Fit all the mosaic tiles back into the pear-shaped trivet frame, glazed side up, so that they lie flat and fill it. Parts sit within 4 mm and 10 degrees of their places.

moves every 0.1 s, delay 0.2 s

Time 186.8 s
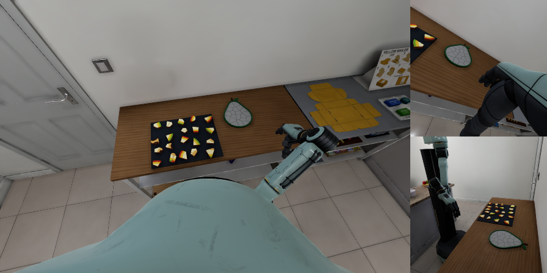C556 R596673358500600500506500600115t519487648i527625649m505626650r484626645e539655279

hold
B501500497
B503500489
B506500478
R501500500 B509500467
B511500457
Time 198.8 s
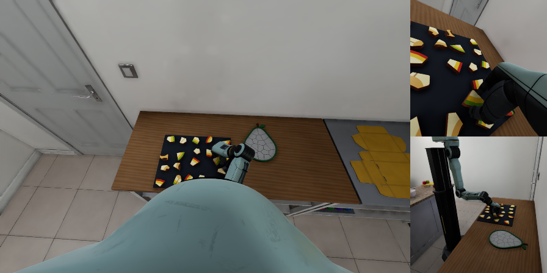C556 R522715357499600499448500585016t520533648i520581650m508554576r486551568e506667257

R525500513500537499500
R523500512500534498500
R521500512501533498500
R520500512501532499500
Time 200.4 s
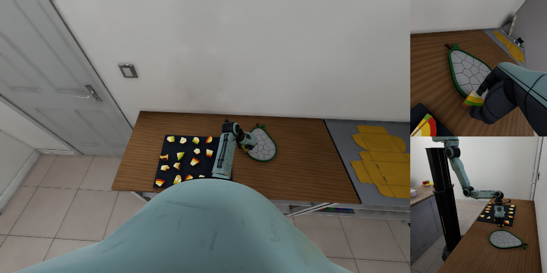C556 R562716379500600501600500502016t520533648i520581650m508554576r486551568e512658290

R515505508499523500500
R510507505500515500500
R505506503500508499500
R502503501
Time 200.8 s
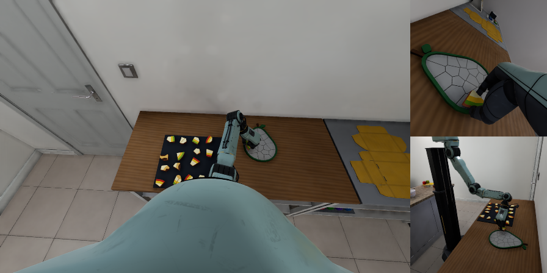C556 R569719383500600500594500466016t520533648i520581650m508554576r486551568e517648306

R500500500500501500500
hold
hold
R500502500500501500500
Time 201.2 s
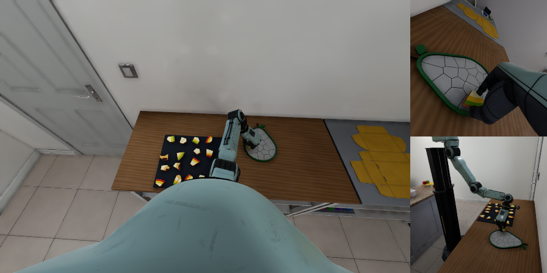C556 R570719383500600500593500464016t520533648i520581650m508554576r486551568e517647308

R500504501500502500500
R500505501500502501500
R500507500501501503500
R501507499502500504500
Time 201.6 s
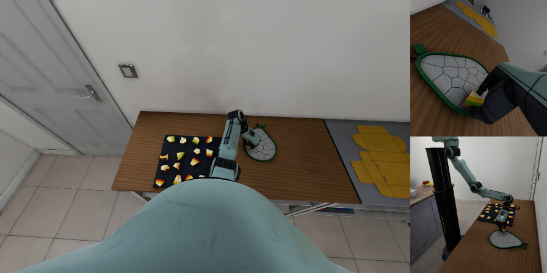C556 R569721383499600500592501462016t520533648i520581650m508554576r486551568e518646310

R501505499502500504500
R499503499501500503500
R498501499501500503500
hold
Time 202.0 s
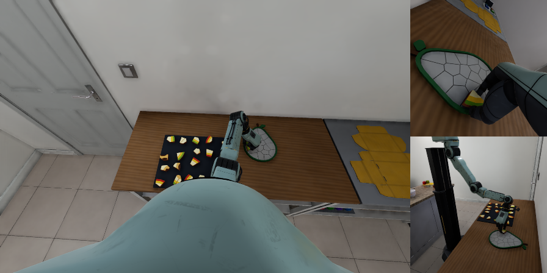C556 R569723383494600502592506462016t520533648i520581650m508554576r486551568e519646309

hold
hold
Rt501509498i501491498
R500500500500499500500t500503499i500497499
Rt500499500i500501500
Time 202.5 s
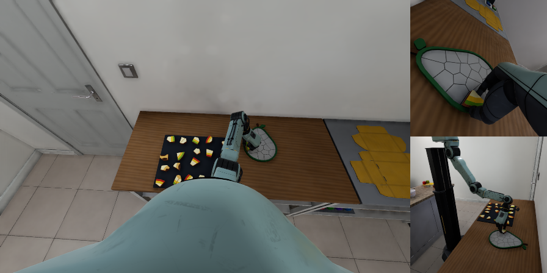C556 R569723383492600503592508462016t520533648i520581650m508554576r486551568e519646308

hold
Rt500499500i500501500
R500499500t500499500
R499497500t500497500i500503500
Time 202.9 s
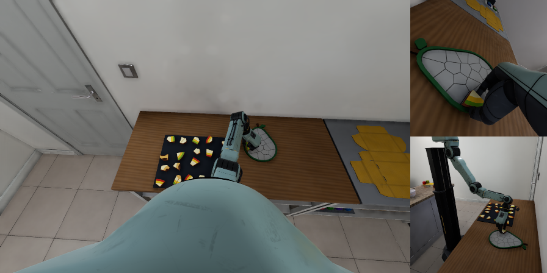C556 R569723383492600503592508463019t519531649i520583650m508554576r486551568e519647308

R499493500t500493500i500506500m500499504r500499503
R499488500t500490500i499509500m500499507r500498507
R497485499500499500500t500490500i499509500m500500507r500497508
R489486497500495499500m500500507r500498508
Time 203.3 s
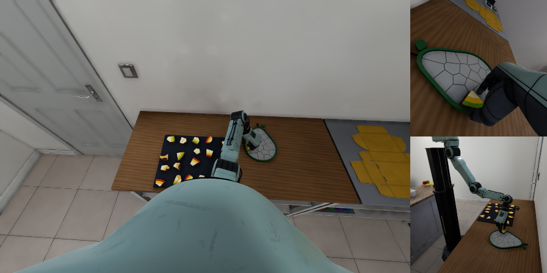C556 R569719383492600503592508463030t519523649i519591650m508553581r486550572e519647307

R480489494500491499500m500500506
R468494489500486499500m500499505r500500503
R459498486501482499500
R451501484501479498500m500500502
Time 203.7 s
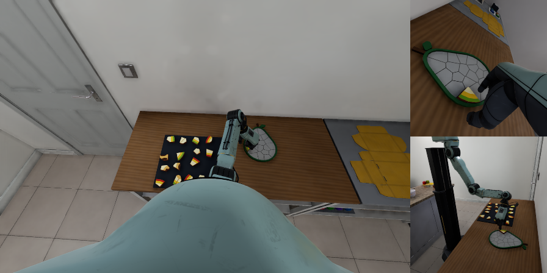C556 R560715380493600502597507475036t519518649i519595650m508553588r486548579e513654299

R446501482501477498500
R444501482501476498500
R443501482500476499500
R443501482500476499500
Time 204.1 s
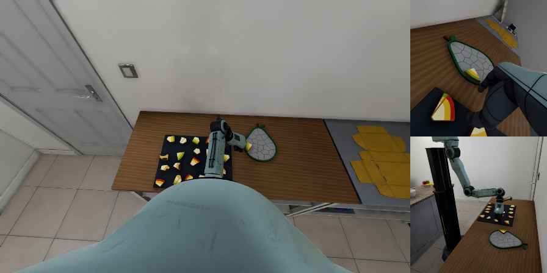C556 R538715373496600502600504509037t519518649i519595650m508553590r486548579e504663279

R444501482500475499500
R444501482500475499500
R444501482500476500500r500500501
R444502482500476500500
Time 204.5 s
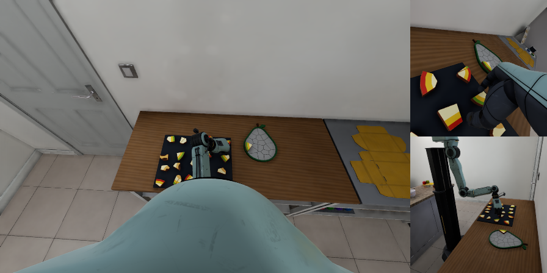C556 R514715365499600501590501544037t519518649i519595650m508553590r486548579e500667262

R445502483499476500500
R453504485499479500500
R463505488500484500500
R475507492500489501500
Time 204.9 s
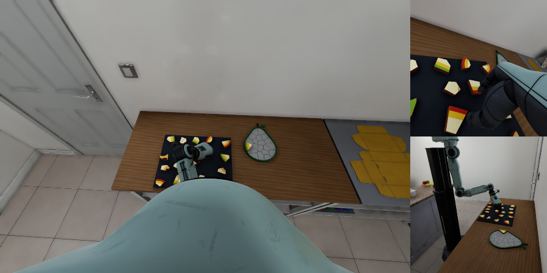C556 R491716357500600500570500571037t519518649i519595650m508553590r486548580e501668251

R485507496499493501500
R493505498
hold
hold
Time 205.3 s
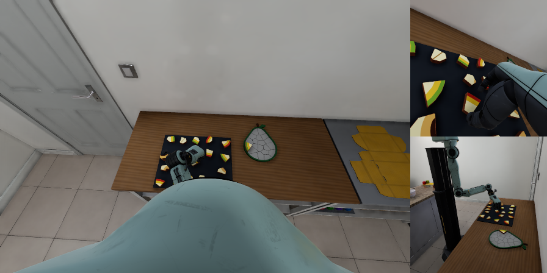C556 R483718355500600500561500579037t519518649i519595650m508553590r486548580e501668249

hold
R500504500500499500500
R500508501
R500510500
R500510500
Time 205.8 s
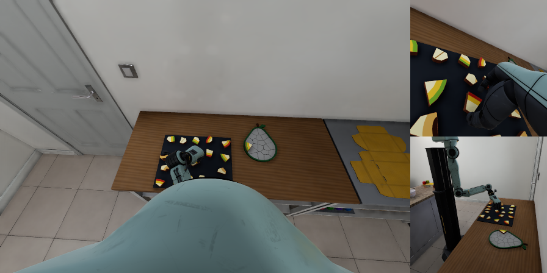C556 R483719355500600500561500579037t519518649i519595650m508553590r486548580e502668249

R500508500
R500505500
R500503500
hold
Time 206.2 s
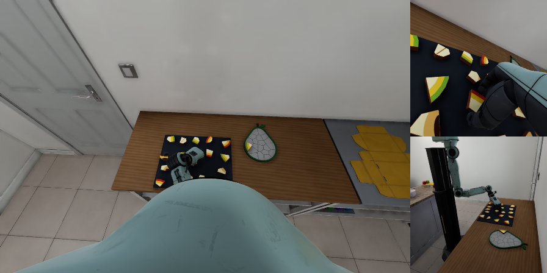C556 R483723355500600499561500579037t519518649i519595650m508553590r486548580e502668249

R500500500
hold
Rt500502500i500498500
Rt500505500i500495500
hold
Rt500504500i500495500
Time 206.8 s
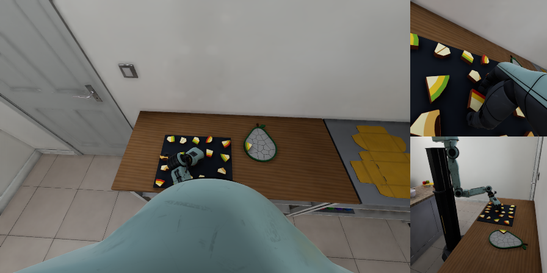C556 R483724355500600500561500579033t519521649i519592650m508553590r486548580e502668249

Rt500504500i500495500
Ri500495500
Rt500499500i500498500
Rt501503499i501495499m500500499r500500499
Rt501509498i502491498m500500496r500500497
Rt501513498i502488498r500500496
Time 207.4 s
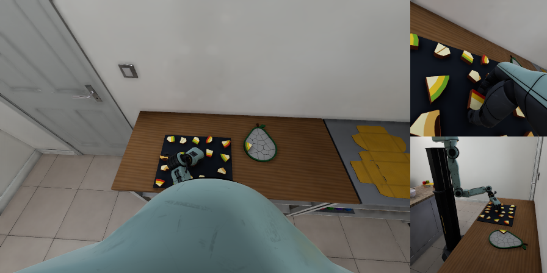C556 R483724355500600500561500579028t519523649i519588650m508552589r486548580e502668249

R500499500m500500496r500500496
R500497500t501513498i501488498m500500496r500500496
R500493500m500500496r500500497
R501488500m500500496r500501497
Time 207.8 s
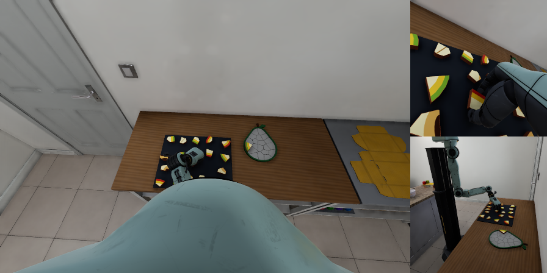C556 R483723355500600500561500579026t520525648i520587650m508553584r486548575e502668249

R503485501m500500496r500501497
R511486504500501500500
R520488507500503500500m500500497r500501497
R531492510500504500500
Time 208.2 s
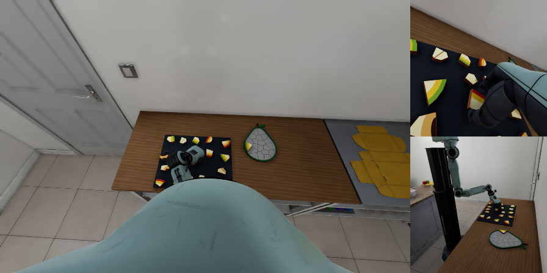C556 R485718355500600500561500579026t520525648i520587650m508553579r486549571e502668249

R540496513500505500500m500501497r500501497
R548498516500507500500
R553499518501507499500r500502499
R554500518501507499500
